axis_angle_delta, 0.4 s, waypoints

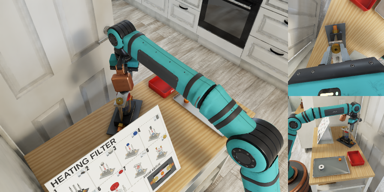R 820 258 193, -1 1 -100, -53 -85 0, 27. Camera 154 507 893, 59 -30 -75, -45 -89 0

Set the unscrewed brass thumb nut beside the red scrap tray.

position: 0.1 0.0 0.2; rotation: -0.01 -0.02 1.00 22.8; gripper: 0.0
